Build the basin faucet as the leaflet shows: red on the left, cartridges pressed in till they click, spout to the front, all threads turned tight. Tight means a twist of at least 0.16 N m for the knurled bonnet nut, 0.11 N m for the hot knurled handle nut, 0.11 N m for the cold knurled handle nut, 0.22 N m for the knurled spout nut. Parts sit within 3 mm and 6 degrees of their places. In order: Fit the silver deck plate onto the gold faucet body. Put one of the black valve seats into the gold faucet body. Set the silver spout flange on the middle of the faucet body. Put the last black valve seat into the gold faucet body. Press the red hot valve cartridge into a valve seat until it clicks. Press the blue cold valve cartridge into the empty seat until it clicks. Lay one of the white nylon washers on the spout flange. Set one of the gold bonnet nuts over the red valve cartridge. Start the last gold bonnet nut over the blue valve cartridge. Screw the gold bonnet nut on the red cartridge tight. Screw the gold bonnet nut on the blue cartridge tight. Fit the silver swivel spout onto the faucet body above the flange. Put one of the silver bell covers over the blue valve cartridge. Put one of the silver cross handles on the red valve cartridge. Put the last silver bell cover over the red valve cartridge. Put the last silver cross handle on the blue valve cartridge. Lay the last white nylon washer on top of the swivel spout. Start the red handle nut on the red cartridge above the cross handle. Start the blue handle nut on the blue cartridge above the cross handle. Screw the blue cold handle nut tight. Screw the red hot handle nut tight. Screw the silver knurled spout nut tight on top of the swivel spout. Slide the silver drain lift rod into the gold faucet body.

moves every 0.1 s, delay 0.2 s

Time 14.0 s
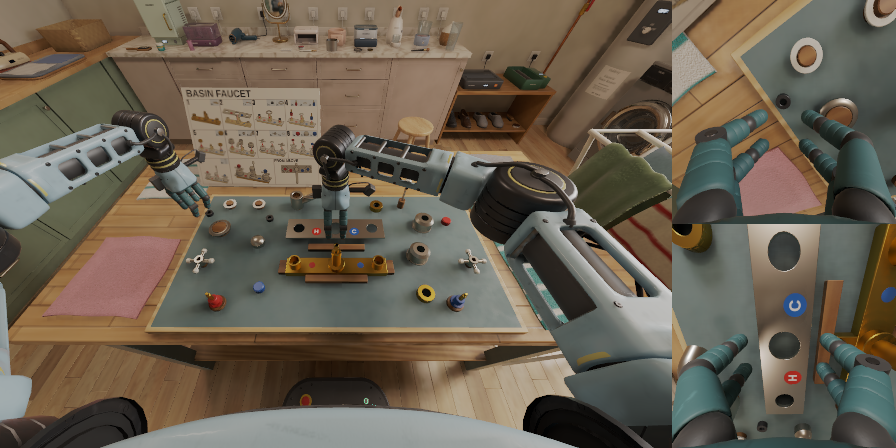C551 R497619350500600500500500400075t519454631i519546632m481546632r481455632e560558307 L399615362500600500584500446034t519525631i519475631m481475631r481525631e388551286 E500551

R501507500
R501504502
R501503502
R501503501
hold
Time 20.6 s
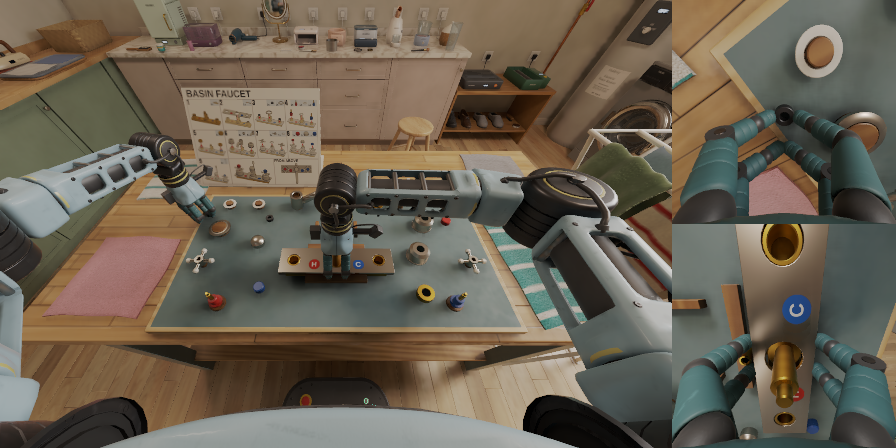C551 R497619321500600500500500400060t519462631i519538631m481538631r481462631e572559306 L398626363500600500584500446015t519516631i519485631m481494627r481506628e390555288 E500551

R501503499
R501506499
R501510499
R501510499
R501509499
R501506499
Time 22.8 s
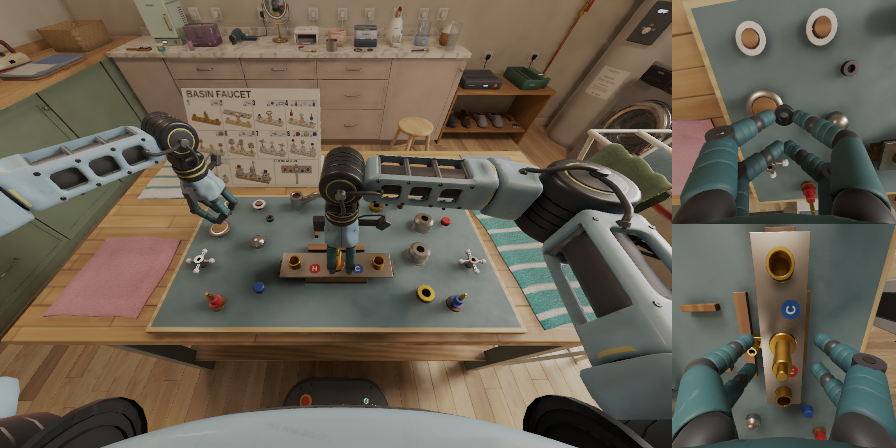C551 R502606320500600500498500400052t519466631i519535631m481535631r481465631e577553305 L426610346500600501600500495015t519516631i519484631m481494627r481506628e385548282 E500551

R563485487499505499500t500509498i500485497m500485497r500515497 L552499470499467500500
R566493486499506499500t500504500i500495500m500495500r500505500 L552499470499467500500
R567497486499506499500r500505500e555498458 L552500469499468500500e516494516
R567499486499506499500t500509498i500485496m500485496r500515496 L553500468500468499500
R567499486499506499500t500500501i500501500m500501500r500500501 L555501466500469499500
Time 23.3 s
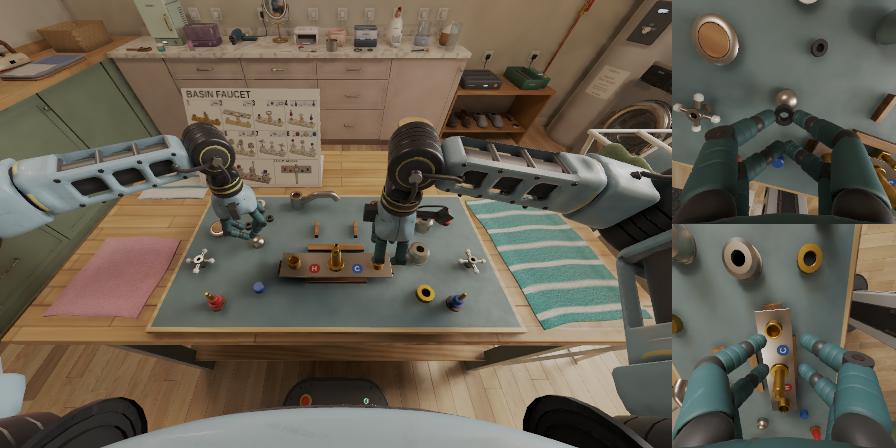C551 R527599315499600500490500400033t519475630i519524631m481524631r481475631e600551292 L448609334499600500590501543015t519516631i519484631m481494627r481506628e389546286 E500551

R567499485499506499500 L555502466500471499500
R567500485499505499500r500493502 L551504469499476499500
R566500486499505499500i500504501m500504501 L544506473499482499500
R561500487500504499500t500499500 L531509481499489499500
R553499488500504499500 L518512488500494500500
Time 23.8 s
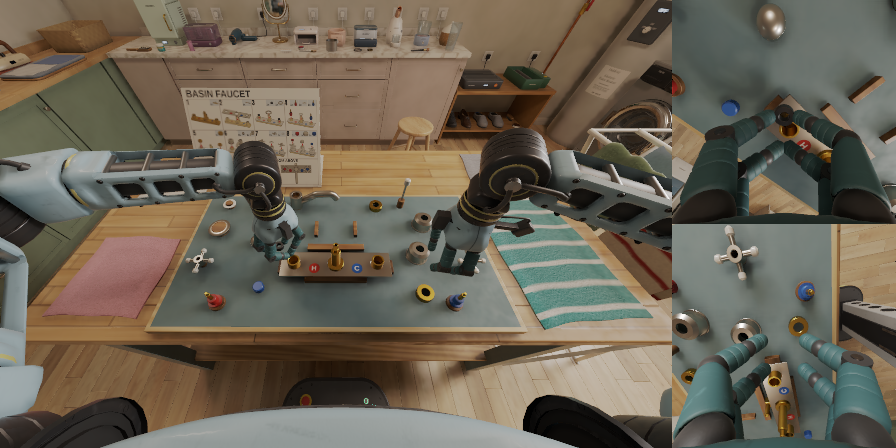C551 R556598310499600500482500402033t519475631i519524631m481524631r481476631e618551267 L470610321500600500567500574015t519516631i519484631m481494627r481506628e399545295 E500551

R541499490 L507511494
R529499493 L502508498
R518500496
R510500497 L499502499
R505500498
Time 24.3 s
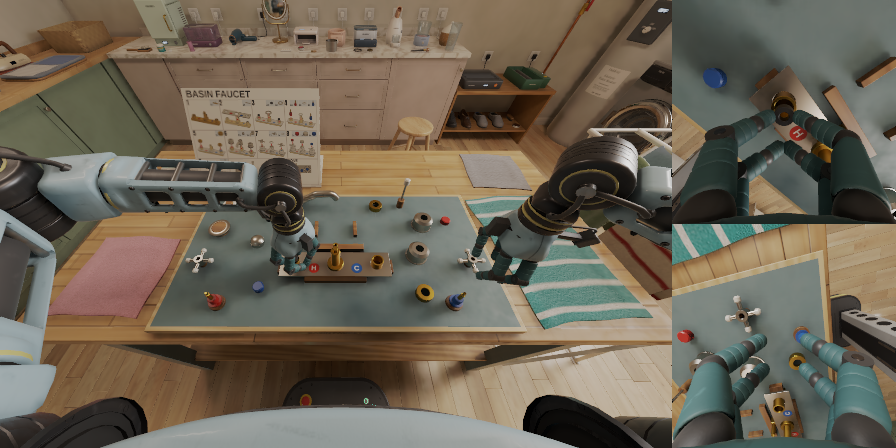C551 R572598307499600500479500402034t519475631i519525631m481525631r481475631e623552251 L475614318499600500563500578015t519516631i519484631m481494627r481506628e403546298 E500551

hold
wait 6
R499499499 Li500520491
R498499499 L498500499
R497499499 L497501500
hold
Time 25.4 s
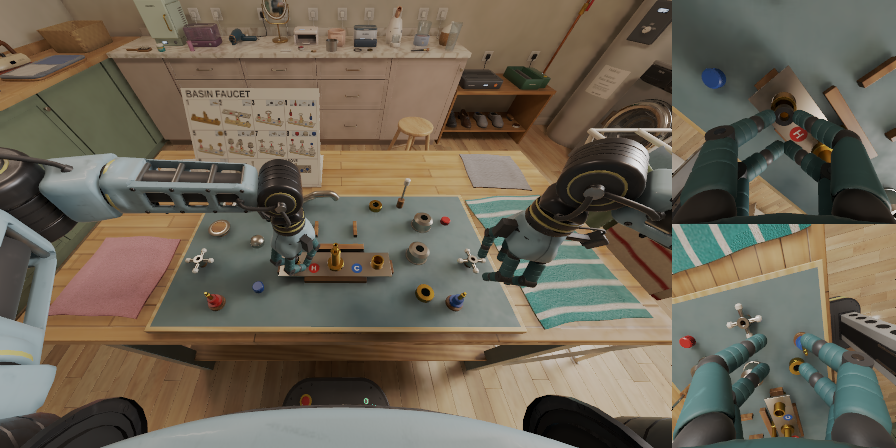C551 R574599306500600500479500402034t519475631i519525631m481525631r481475631e624552249 L475615318500600500563500578015t519516631i519484631m481494627r481506628e403546298 E500551

L498500499
hold
hold
hold
L500501499
L500502499
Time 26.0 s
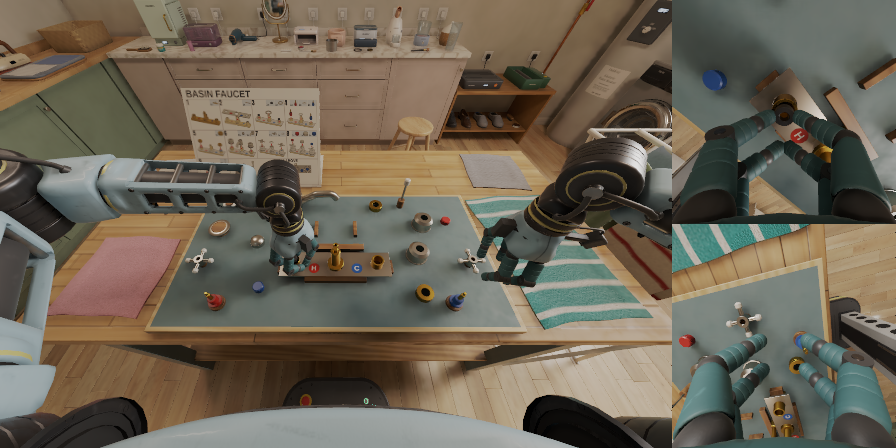C551 R574598306500600500479500402034t519475631i519525631m481525631r481475631e623552249 L475615318500600500563500578015t519516631i519484631m481494627r481506628e402546298 E500551

L500503499
L499503499
hold
L499502499
hold
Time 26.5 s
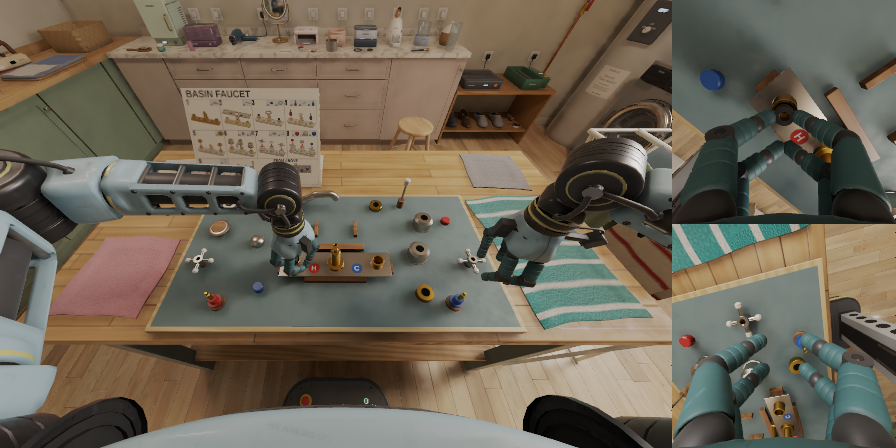C551 R574598306500600500479500402034t519475631i519525631m481525631r481475631e623552249 L475616318499600500563500578015t519516631i519484631m481494627r481506628e402547298 E500551

hold
hold
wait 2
L499499499
L499498499
hold
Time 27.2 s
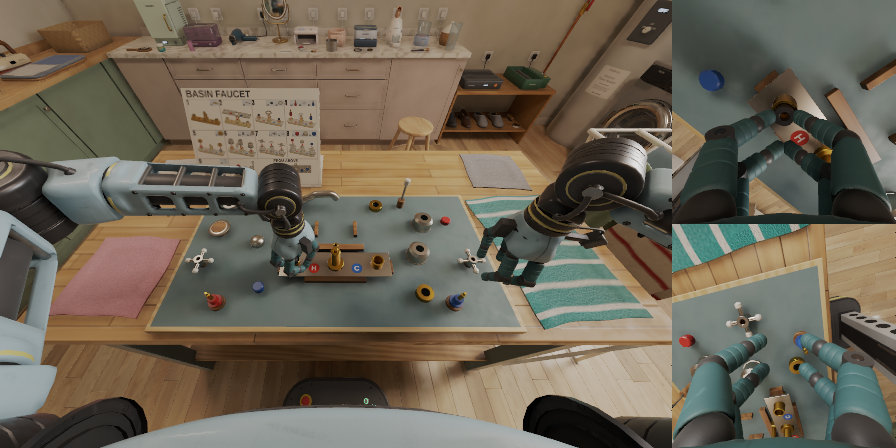C551 R574598306500600500479500402034t519475631i519525631m481525631r481475631e623552249 L475616318499600500563500578015t519516631i519484631m481494627r481506628e402547298 E500551

hold
L499500500
L499501500
hold
L499501499
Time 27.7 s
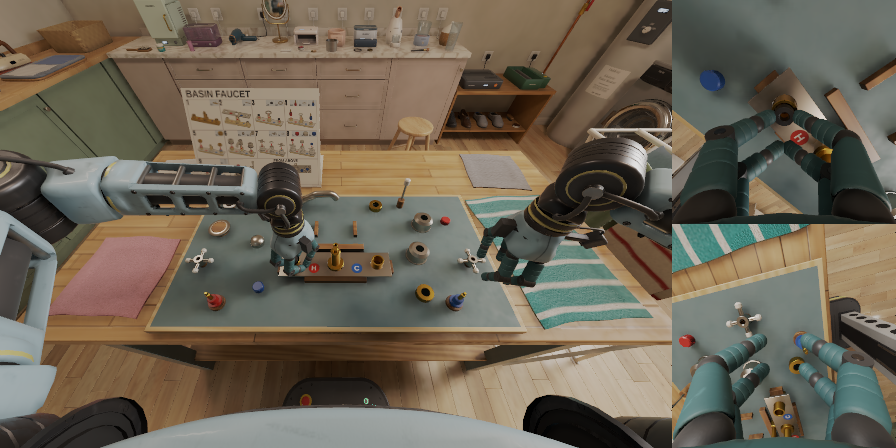C551 R574598306500600500479500402034t519475631i519525631m481525631r481475631e623552249 L475616318500600500563500578015t519516631i519484631m481494627r481506628e402547298 E500551

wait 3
L500499499
L500498498
hold
hold
L499500499
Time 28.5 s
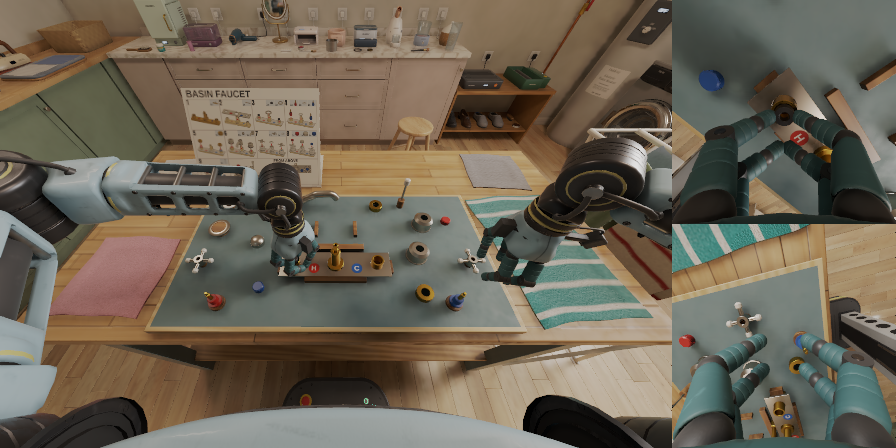C551 R574598306500600500479500402034t519475631i519525631m481525631r481475631e623552249 L475616318499600500563500578015t519516631i519484631m481494627r481506628e402547298 E500551

L499501499
hold
hold
hold
hold
hold
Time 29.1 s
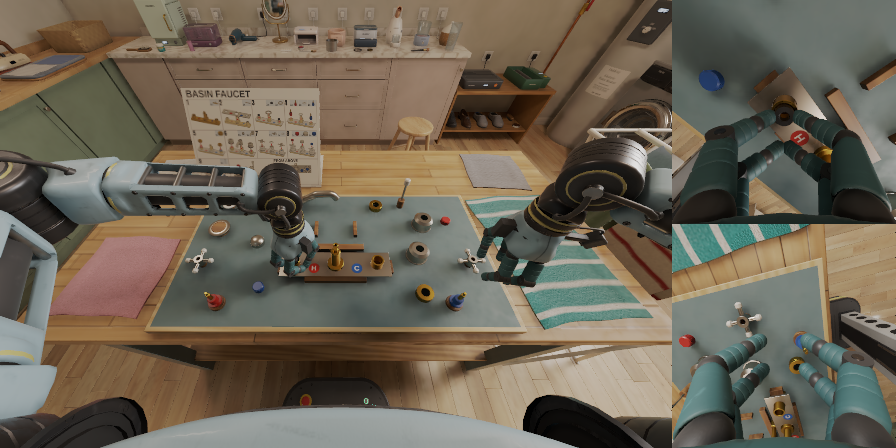C551 R574598306500600500479500402034t519475631i519525631m481525631r481475631e623552249 L475616318499600500563500578015t519516631i519484631m481494627r481506628e402547298 E500551

L499499499
L499498500
hold
hold
L499500499
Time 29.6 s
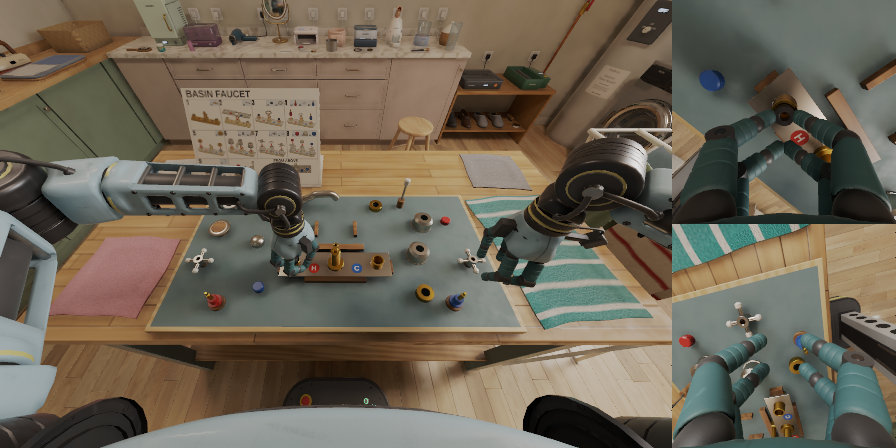C551 R574598306500600500479500402034t519475631i519525631m481525631r481475631e623552249 L475616318499600500563500578015t519516631i519484631m481494627r481506628e402547298 E500551

L499501499
hold
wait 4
Lt500495498i500510496m500504498r500496498
Lt500499500i500499500m500499500r500499500
Lt500502500i500498500m500498500r500502500
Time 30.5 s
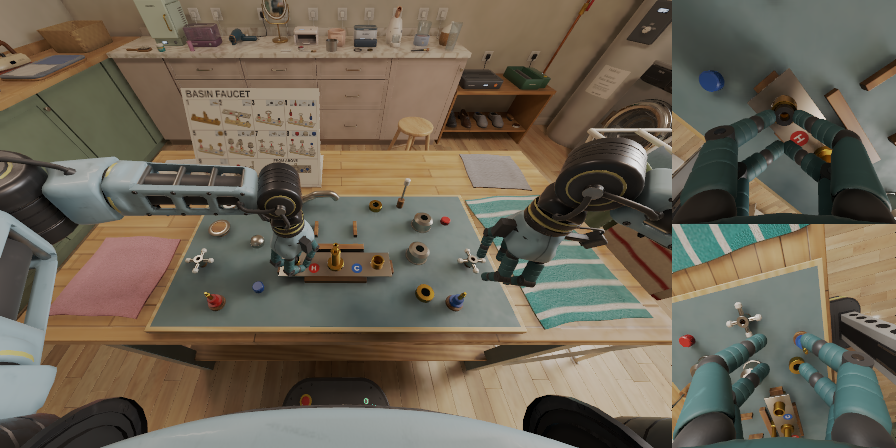C551 R574598306500600500479500402034t519475631i519525631m481525631r481475631e623552249 L475616318500600500563500578015t519516631i519484631m481494627r481506628e402547298 E500551

Lt500504500i500496500m500496500r500504500
Lt500507500i500494500m500491501r500511501
Lt500507500i500494500m500488502r500512502
Lt500503500i500496500m500489503r500512503
Li500499500m500492502
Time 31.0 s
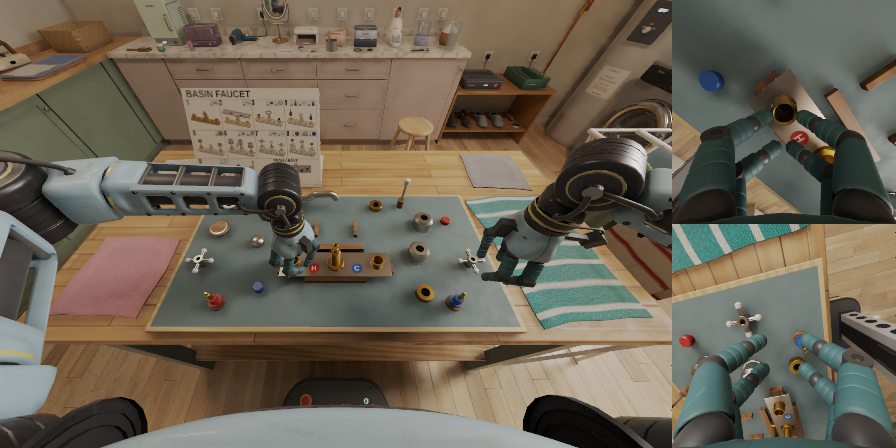C551 R574598306500600500479500402034t519475631i519525631m481525631r481475631e623552249 L475616318500600500563500578028t519523631i519478631m481486628r481514629e402547298 E500551

Lm500495502r500505502
Lr500503501
Lm500498501
hold
Lm500499500
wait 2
L495495501
L489491505
L476489512500501499500e485492489
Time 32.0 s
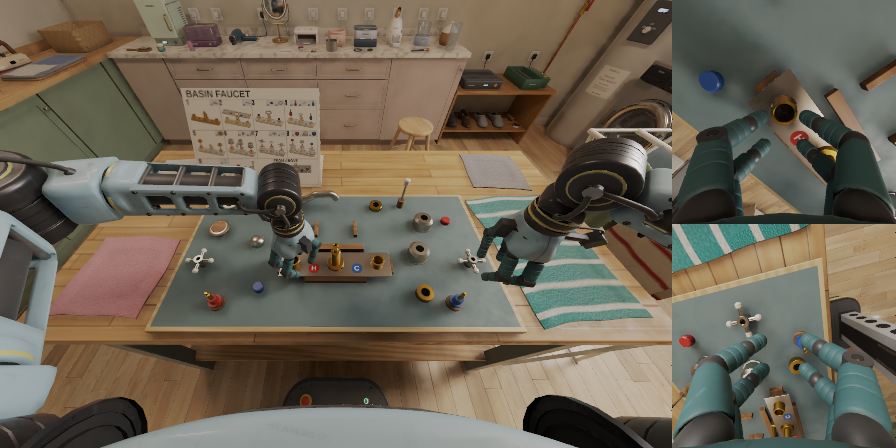C551 R574598306500600500479500402034t519475631i519525631m481525631r481475631e623552249 L475616318500600500563500578030t519523631i519477631m481477631r481523631e402547298 E500551

L464490518t500506500i500494500m500494500r500507500e478496484
L453493524500502500500t500516500i500484500m500484500r500516500e472498479
L446495528500502500500r500516500e473501478
L442497530500502501500
L441498530500502501500
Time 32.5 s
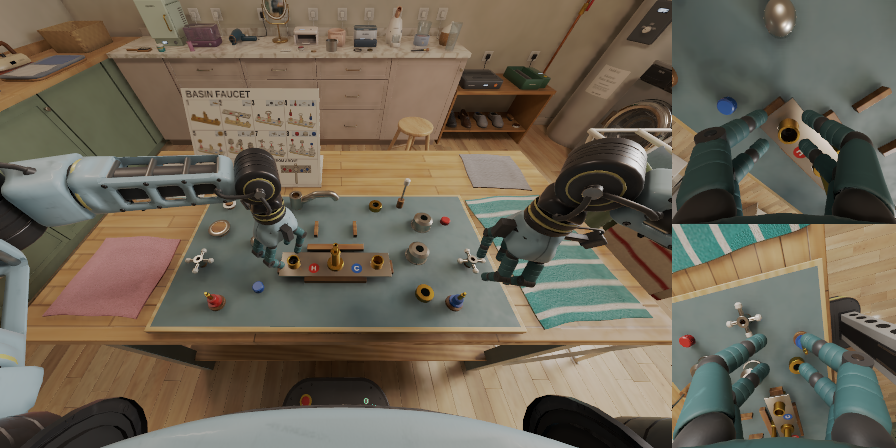C551 R574598306500600500479500402034t519475631i519525631m481525631r481475631e624552249 L462612326500600500564500577047t519532631i519469631m481469631r481531631e393546291 E500551

L440499530500503501500
L441500531
L441500531501503500500
L442501530
L446501528501502501500
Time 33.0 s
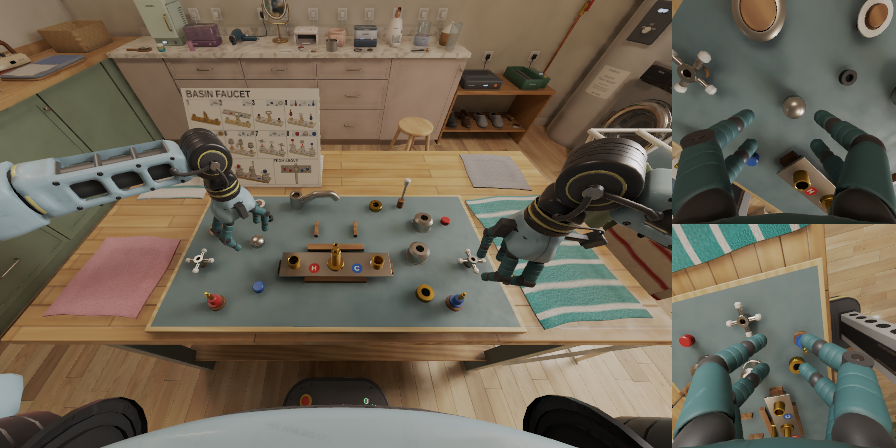C551 R574598306500600500479500402034t519475631i519525631m481525631r481475631e624552249 L437612339500600499567500574061t519539631i519461631m481462631r481539631e385547283 E500551

L453501524
L464503518
L476505512
L487506507
L494505503
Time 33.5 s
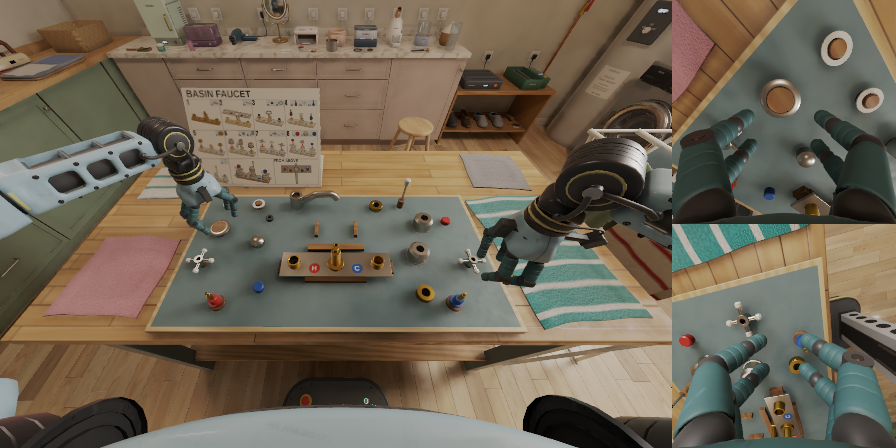C551 R574598306500600500479500402034t519475631i519525631m481525631r481475631e624552249 L416613350500600500569500573062t519539631i519461631m481461631r481539631e384549281 E500551

hold
hold
hold
hold
hold
L501500499
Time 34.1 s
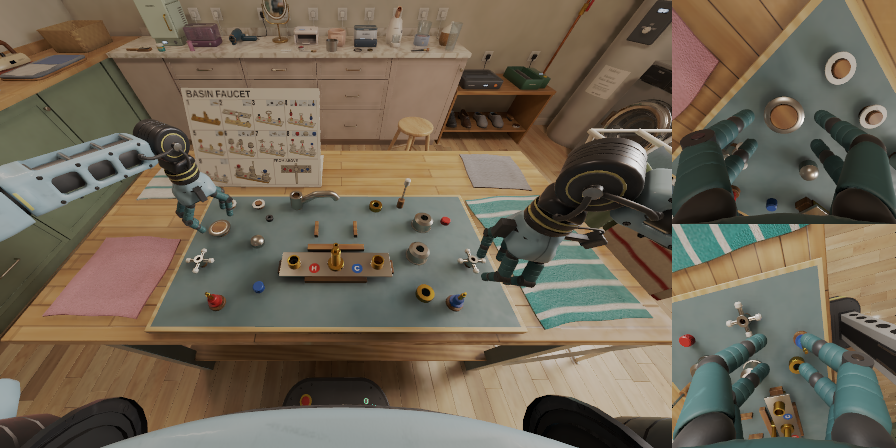C551 R574598306500600500479500402034t519475631i519525631m481525631r481475631e624552249 L414615352500600500569500573062t519539631i519461631m481461631r481539631e384550282 E500551

hold
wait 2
L500508499500501500500e502498502
L500517499e502501502
L500524499
L500525499
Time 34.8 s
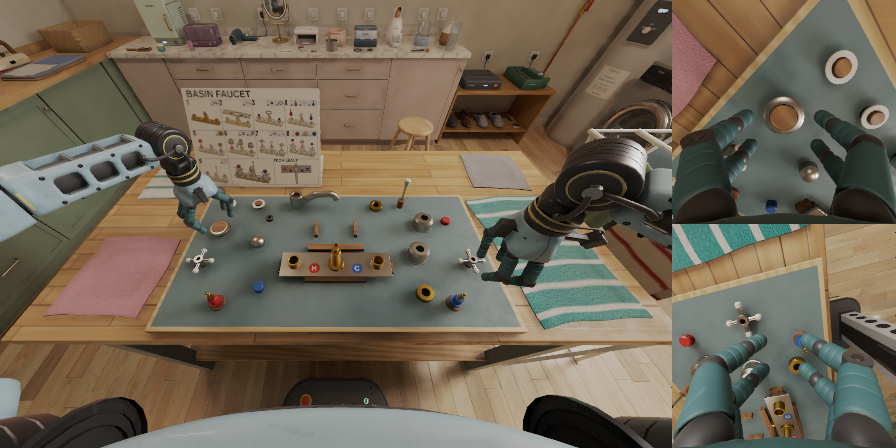C551 R574598306500600500479500402034t519475631i519525631m481525631r481475631e624552249 L414617352500600500569500572062t519539631i519461631m481461631r481539631e384549282 E500551

L500520498
L500513498
hold
L500502499
hold
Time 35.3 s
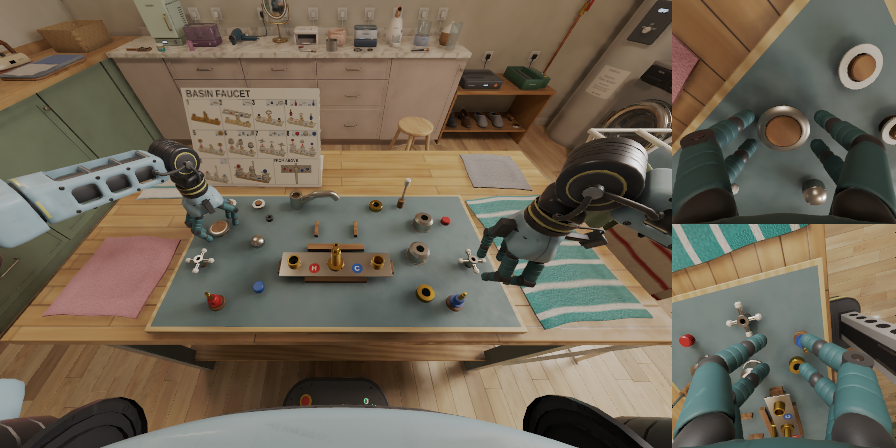C551 R574598306500600500479500402034t519475631i519525631m481525631r481475631e624552249 L414625351500600500569500572062t519539631i519461631m481461631r481539631e385552283 E500551

Lt500494500i500506500m500506500r500494500
Lt500488500i500512500m500512500r500488500
Lt500488500i500512500m500512500r500488500
Lt500489500i500512500m500512500r500488500
Lt500498499i500504499m500504499r500496499
Lt500494498i500511497m500510497r500491497
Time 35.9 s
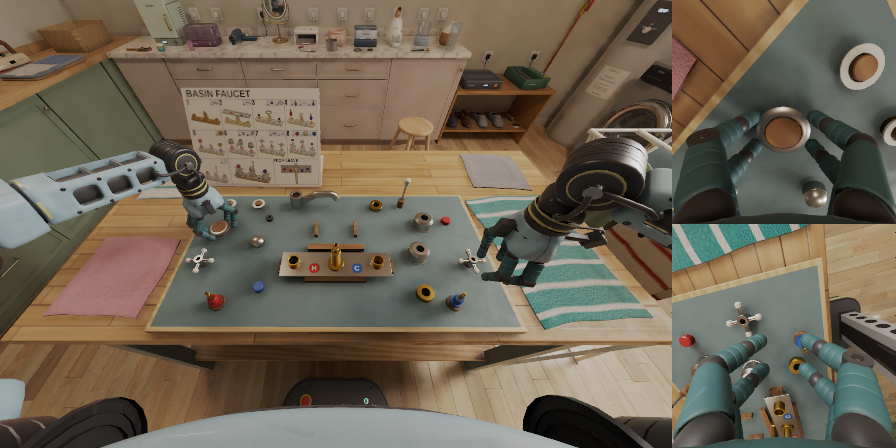C551 R574598306500600500479500402034t519475631i519525631m481525631r481475631e624552249 L414625351500600500569500572044t519530631i519470631m481470631r481530631e385552283 E500551

Lt500490497i500518495m500517495r500484495
Lt500489497
Li500516496
Lt500490498
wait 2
L500492499
L501484499
L507471496
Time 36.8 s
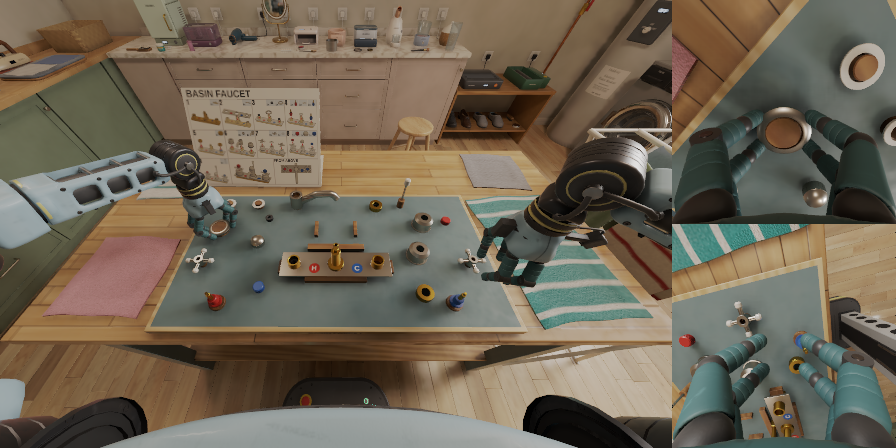C551 R574598306500600500479500402034t519475631i519525631m481525631r481475631e624552249 L414625351500600500569500572041t519528630i519471631m481472631r481528631e385552283 E500551

L514461493
L524451490500502500500
L531446488
L539447485499503500500
L545451482499503500500
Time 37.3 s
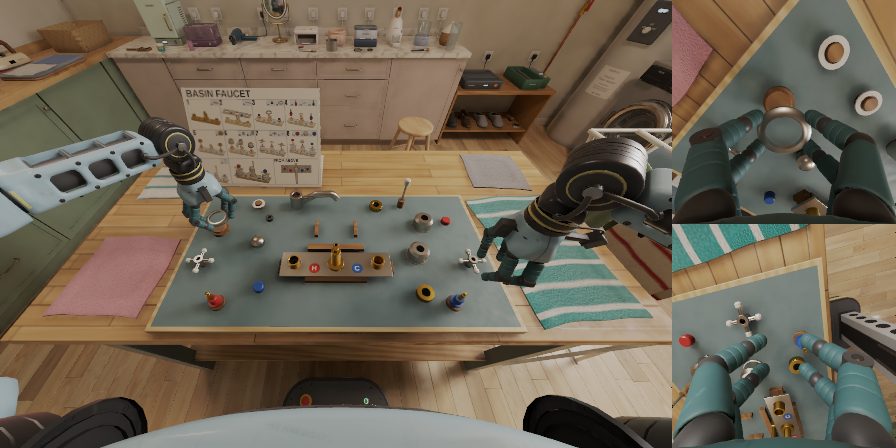C551 R574598306500600500479500402034t519475631i519525631m481525631r481475631e624552249 L421608349500600501570500571041t519528630i519471631m481472631r481528631e384547282 E500551

L552461479499504500500
L558471477499504500500e517484515
L562483476499505499500e521485518
L565492475499505499500
L566497475500505499500
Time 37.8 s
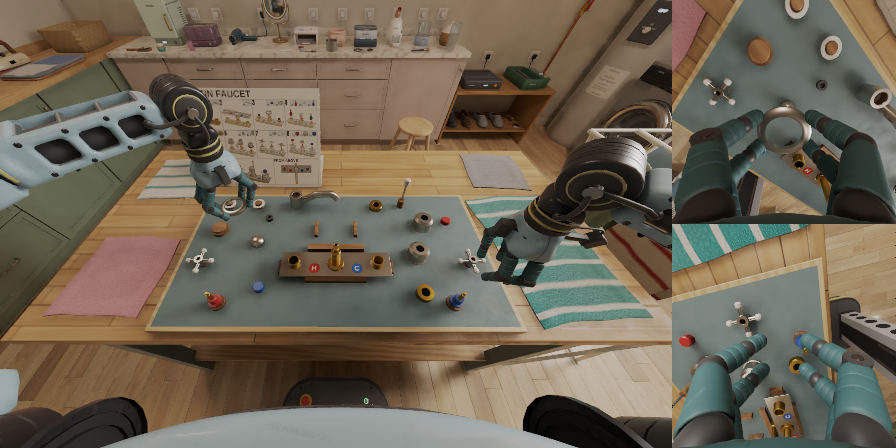C551 R574598306500600500479500402034t519475631i519525631m481525631r481475631e624552249 L443593341499600500574500568041t519528630i519471631m481472631r481528631e390540286 E500551

L566499474500504499500
L565501474500504499500
L565504474499504499500
L565510474499504499500
L563517475499504499500
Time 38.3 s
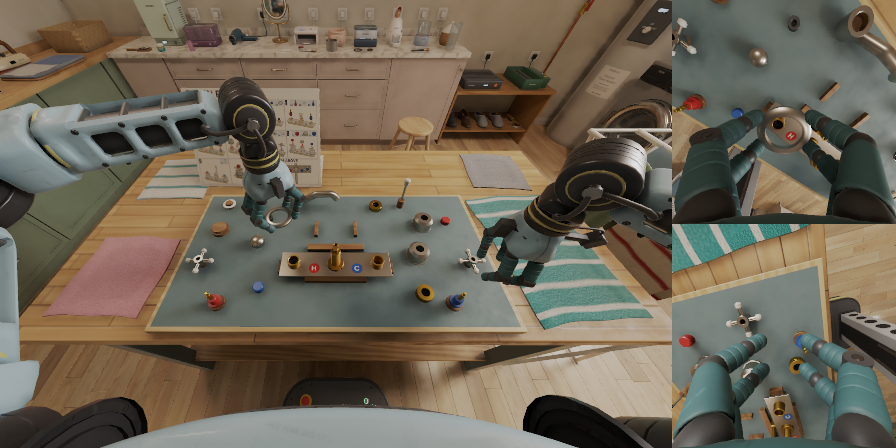C551 R574598306500600500479500402034t519475631i519525631m481525631r481475631e624552249 L471592331499600501578500563041t519528630i519471631m481472631r481528631e403537296 E500551

L557529477
L549540480500503499500e542512517
L534548485
L520549491
L508542495
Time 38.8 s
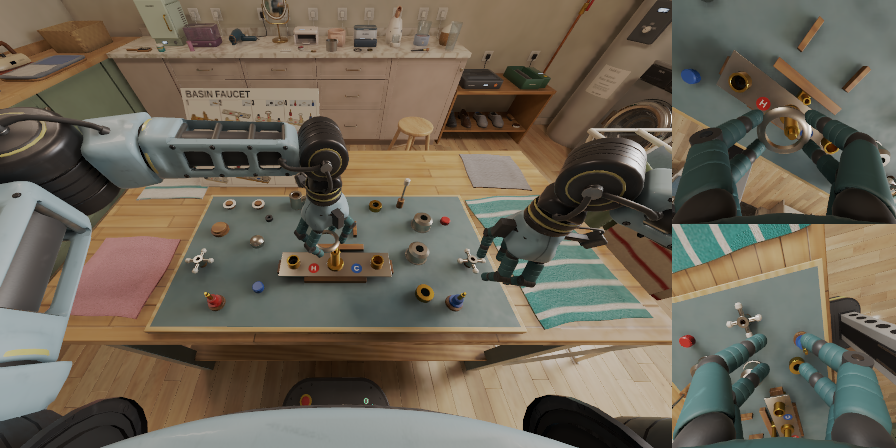C551 R574599306500600500479500402034t519475631i519525631m481525631r481475631e623552249 L494606322499600500581501559041t519528630i519471631m481472631r481528631e421540305 E500551

L502533497
R499499499 L500521498
L500512498
L499505499
L499502499
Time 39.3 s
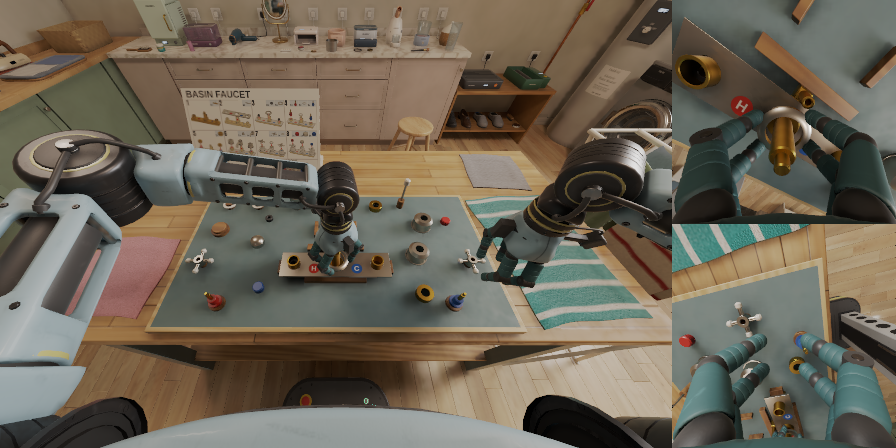C551 R574599306500600500479500402034t519475631i519525631m481525631r481475631e623552249 L497618321500600500581500559041t519528630i519471631m481472631r481528631e424546306 E500551

hold
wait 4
L498499499
hold
Li501517495m501516496r501485496
hold
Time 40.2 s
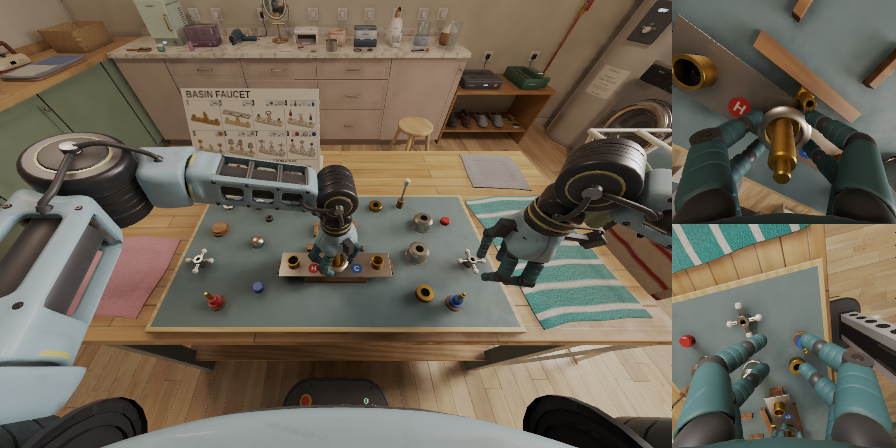C551 R574599306500600500479500402034t519475631i519525631m481525631r481475631e623552249 L496619321500600500581500559041t519528630i519471631m481472631r481528631e423547306 E500551

hold
L499501499t499490498i501516496m501516496r501485496
L499502499
L498503499
L498503499
hold
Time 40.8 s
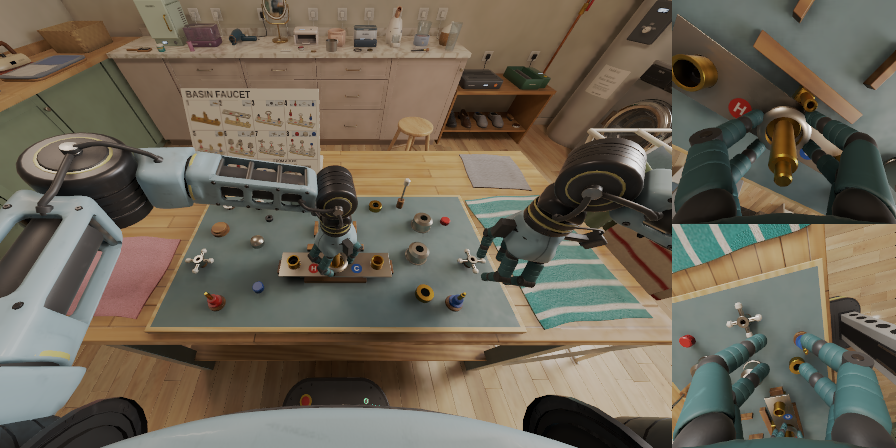C551 R574599306500600500479500402034t519475631i519525631m481525631r481475631e623552249 L496620321500600500581500559041t519529630i519472631m481472631r481528631e423547306 E500551

L499501499
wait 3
Lt500495499i501508498m501508498r501492498
Lt500501500i500501500m500501500r500501500
Lt500502500i500498500m500498500r500502500
Lt500504500i500496500m500496500r500504500
Lt500505500i500494500m500493500r500506500
Lt500506500i500493500m500493500r500506500
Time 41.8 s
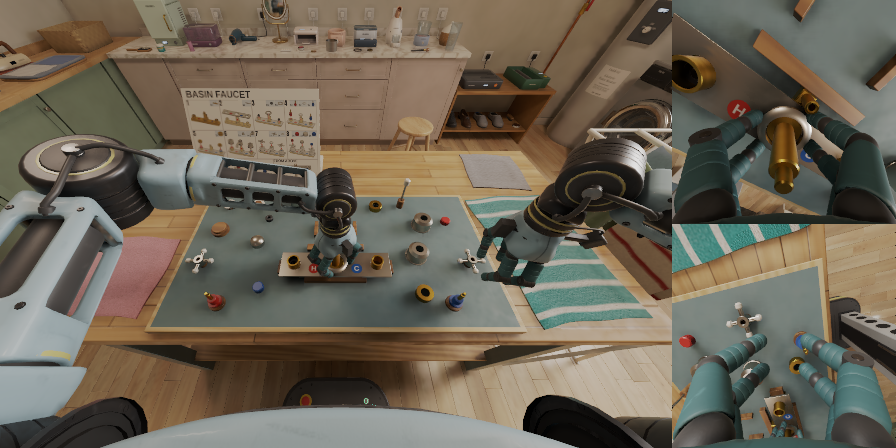C551 R574599306500600500479500402034t519475631i519525631m481525631r481475631e623552249 L496621321500600500581500559045t519531630i519470631m481470631r481531631e423547306 E500551

Lt500503500i500496500m500495500r500504500
Lm500498500
L499496499
L499489499
L495480502
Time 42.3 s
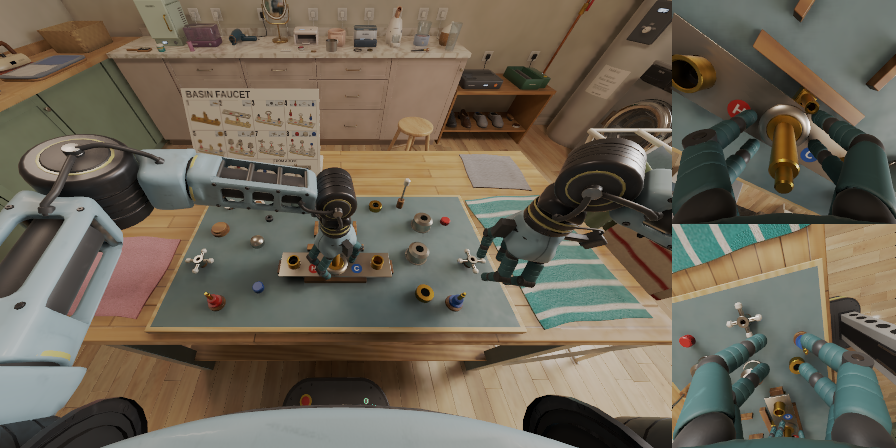C551 R574599306500600500479500402034t519475631i519525631m481525631r481475631e623552249 L496621321500600500581500559056t519536630i519464631m481464631r481536631e423547306 E500551

L489473507500499500500
L478476516500498500500t500500501
L465485527500496500500
L456494535500494500500t500489500i500511500m500511500r500489500
L451499539500492500500t500497500i500505500m500505500r500495500
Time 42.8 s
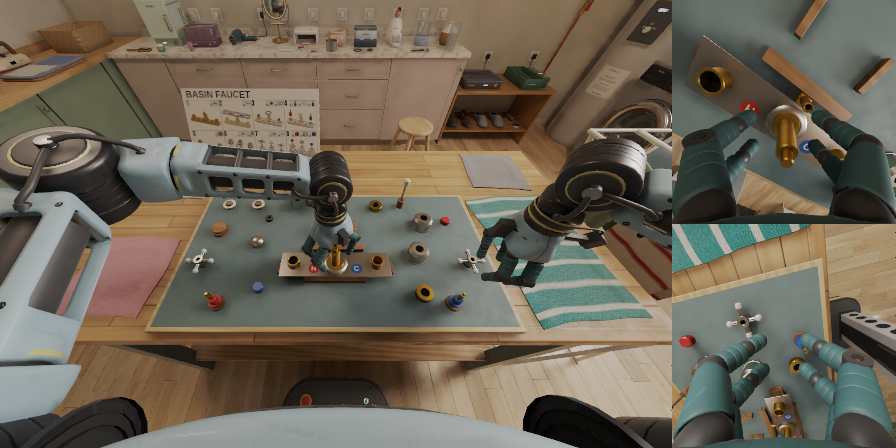C551 R574599306500600500479500402034t519475631i519525631m481525631r481475631e623552249 L492612325500600500580500560056t519536631i519464631m481464631r481536631e417544304 E500551

L449501539500491500500t500496500
L449502539500490501500t500495500i500505500m500505500r500495500
L449502539501490501500t500495500
L450501539501490501500t500495500
L453501537501491500500t500497499i500504499m500504499r500496499
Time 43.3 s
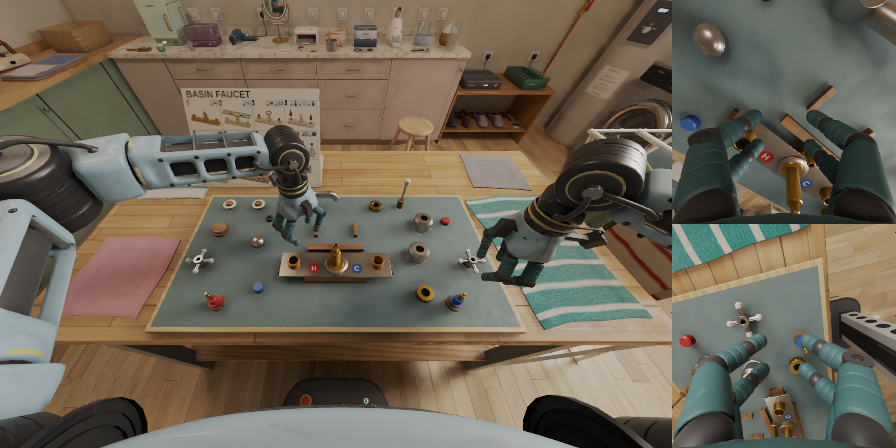C551 R574599306500600500479500402034t519475631i519525631m481525631r481475631e624552249 L473612340501600499573500568044t519530631i519470631m481470631r481530631e408545301 E500551

L457501533501493500500t500492499i500511498m500511498r500489498
L465502526t500498500i500504500m500504500r500497500
L476504518501497501500t500501501i500499501m500499501r500501501
L486505511
L493505505
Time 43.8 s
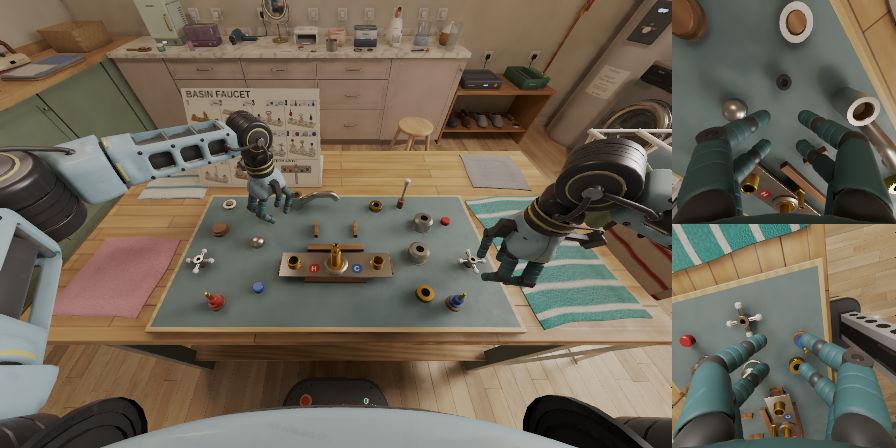C551 R574599306500600500479500402034t519475631i519525631m481525631r481475631e624552249 L453613356501600500564500577026t519522631i519480630m481479630r481521630e404547298 E500551

hold
L499502499500500500500
hold
hold
hold
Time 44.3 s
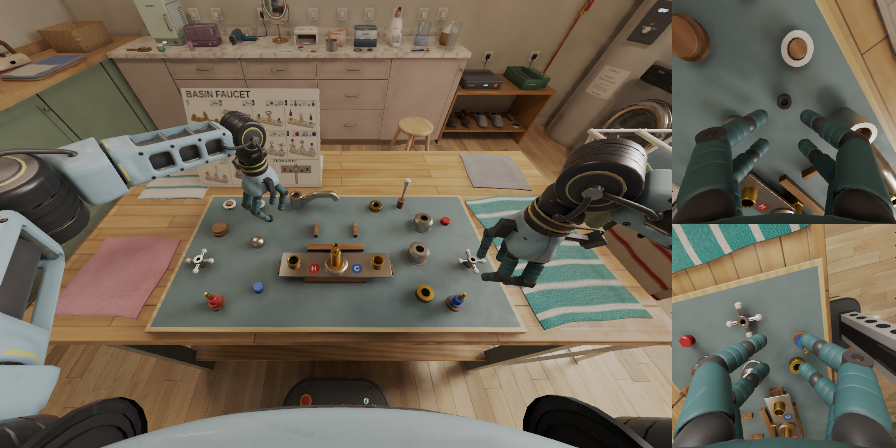C551 R574599306500600500479500402034t519475631i519525631m481525631r481475631e624552249 L451615359500600500563500577033t519525631i519475631m481475631r481525631e404548299 E500551

L499509499e503501502
L499519499
L499527499
L499529499
L499523499
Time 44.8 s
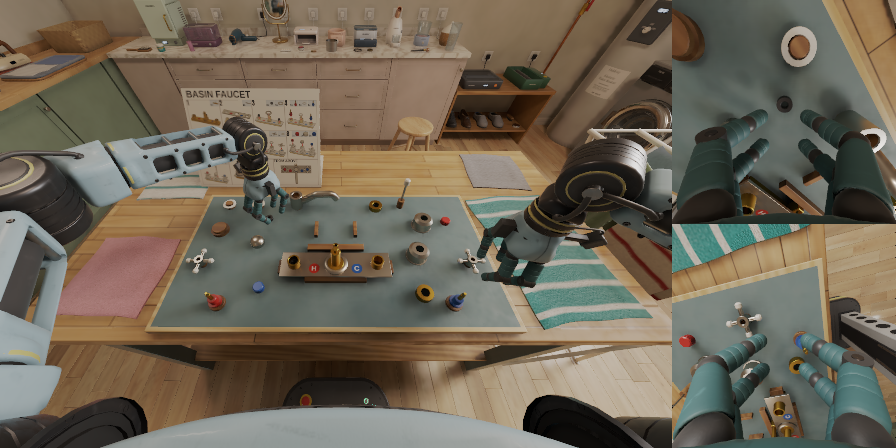C551 R574599306500600500479500402034t519475631i519525631m481525631r481475631e624552249 L450619359500600500563500577033t519525631i519475631m481475631r481525631e404549299 E500551

L499515499
L500507499
hold
Lt500501500
Lt500494500i500506500m500506500r500494500
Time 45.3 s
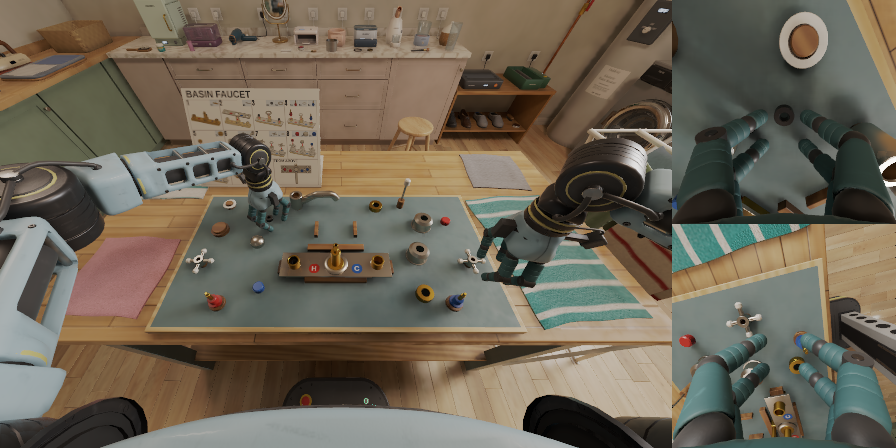C551 R574599306500600500479500402034t519475631i519525631m481525631r481475631e624552249 L451626359500600500563500577033t519524631i519475631m481475631r481525631e405552300 E500551

Lt500488500i500512500m500512500r500488500
Lt500488500i500512500m500512500r500488500
Lt500496499i500504499m500504499r500497499
Lt500495498i500508497m500507497r500493497
Lt500491495i500515493m500511494r500489494
Lt500488495i500519492m500515493r500485493
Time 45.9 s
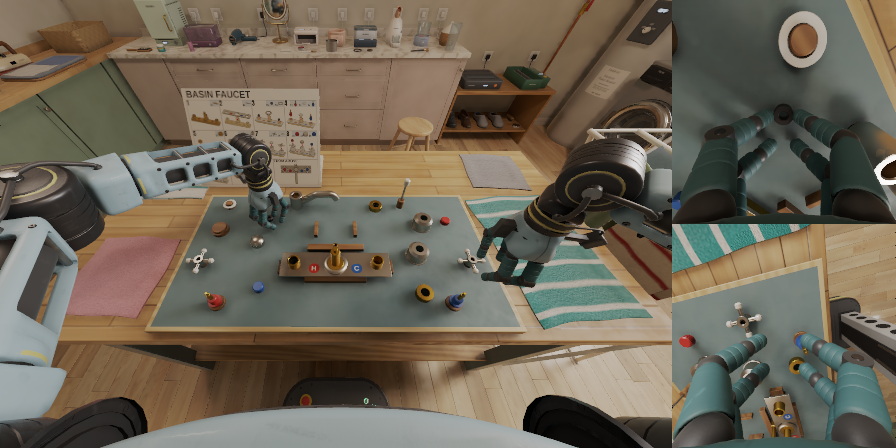C551 R574599306500600500479500402034t519475631i519525631m481525631r481475631e623552249 L451626359500600500563500577018t519516632i519482632m481485631r481515631e405552300 E500551

Lt500489496i500518493
Lt500489496i500518493m500507497r500493497
hold
hold
L501494498
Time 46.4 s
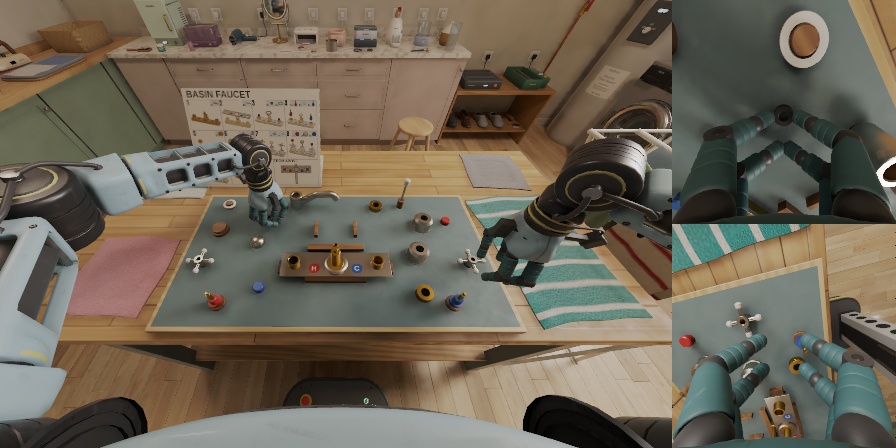C551 R574599306500600500479500402034t519475631i519525631m481525631r481475631e624552249 L451627359500600500563500577016t519515630i519483631m481494627r481506627e405552300 E500551

L504486496
L512474492500498500500
L521466488500496500500
L532459483500494500500
L540457479500492500500
L548463474500490500500
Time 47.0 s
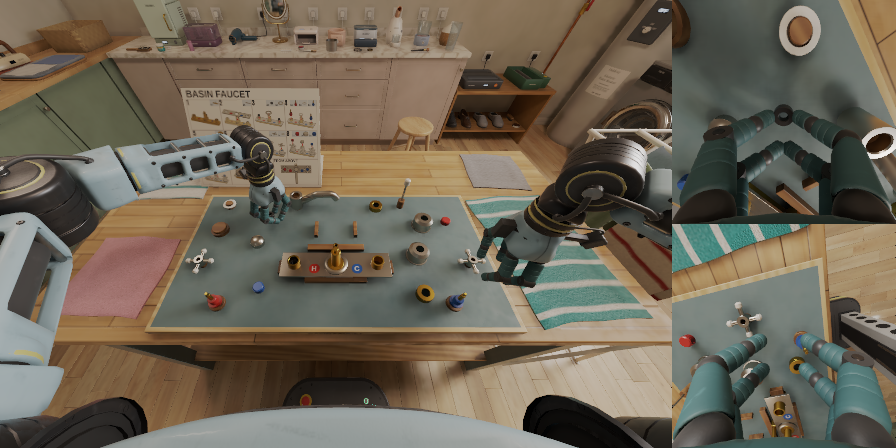C551 R574599306500600500479500402034t519475631i519525631m481525631r481475631e624552249 L454620357500600500562500579016t519515630i519483631m481494627r481506627e405549299 E500551

L554471471499489500500
L558482469499488500500e530487510
L560490469499487500500e536489511
L561495468500487499500
L561498468500487499500
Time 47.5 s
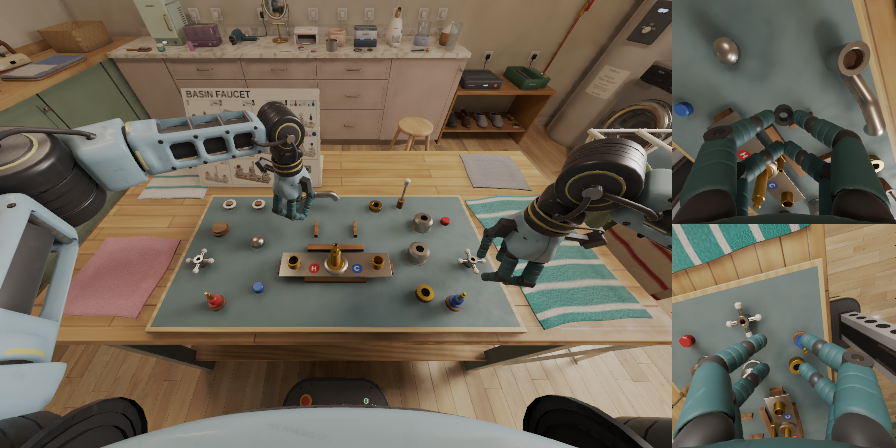C551 R574599306500600500479500402034t519475631i519525631m481525631r481475631e624552249 L478605345499600500548500588016t519515630i519483631m481494627r481506627e416541303 E500551

L561500467500487499500
L561502467500487499500
L561506467500488499500
L559510468500489499500
L554514471500491499500
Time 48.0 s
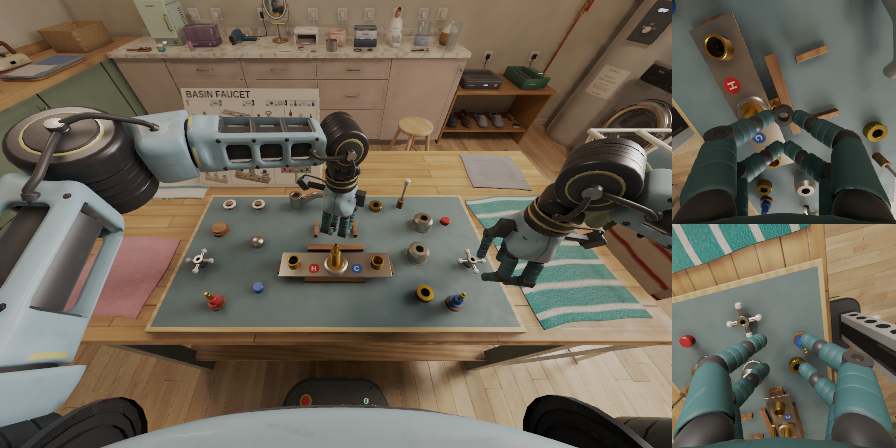C551 R574599306500600500479500402034t519475631i519525631m481525631r481475631e623552249 L504605332499600500530500595016t519515630i519483631m481494627r481506627e435540306 E500551

L547517475500493499500
L533519482
L519518489500498499500
L508515495
L502510497
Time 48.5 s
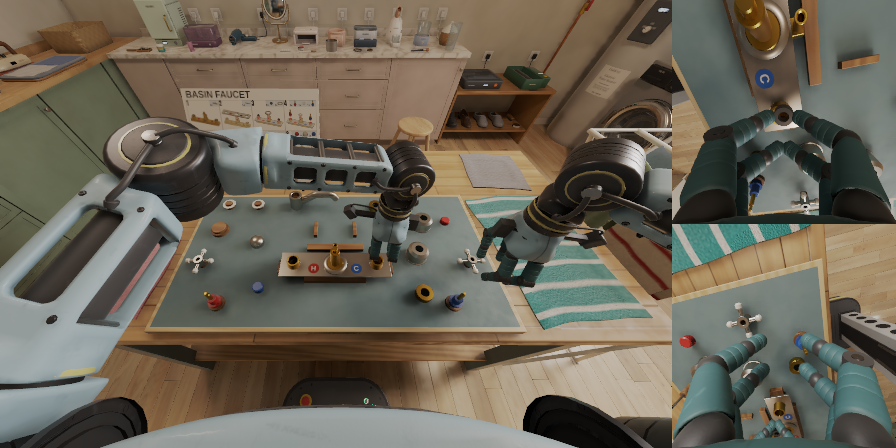C551 R573599306500600500479500402034t519475631i519525631m481525631r481475631e623552249 L525612321499600500519500598016t519515630i519483631m481494627r481506627e451544306 E500551

hold
hold
hold
hold
hold
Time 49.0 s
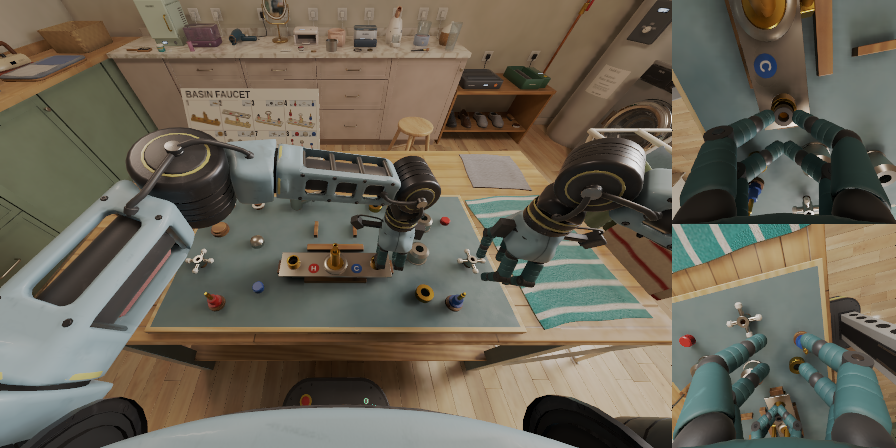C551 R573599306500600500479500402034t519475631i519525631m481525631r481475631e623552249 L526615321500600500519500598016t519515630i519483631m481494627r481506627e452545306 E500551

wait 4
L498501499
L498502499
L499503499
L499502499
L499502499
L499502499
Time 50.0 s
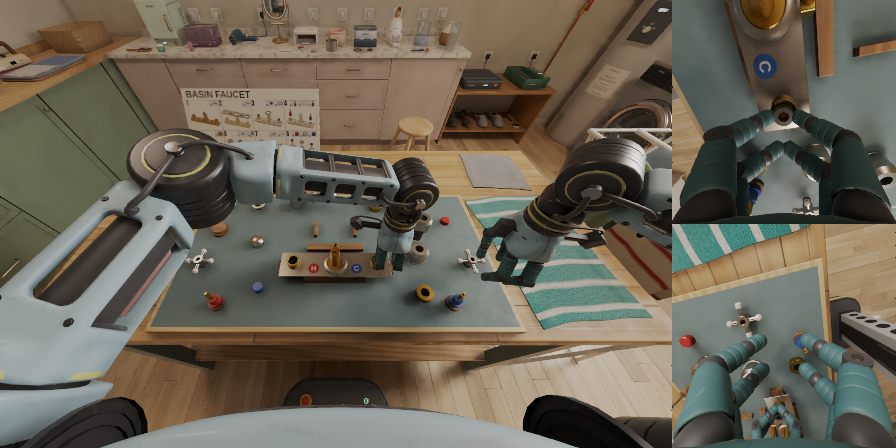C551 R573599306500600500479500402034t519475631i519525631m481525631r481475631e623552249 L526616321500600500519500598016t519515630i519483631m481494627r481506627e452546306 E500551

hold
hold
hold
hold
hold
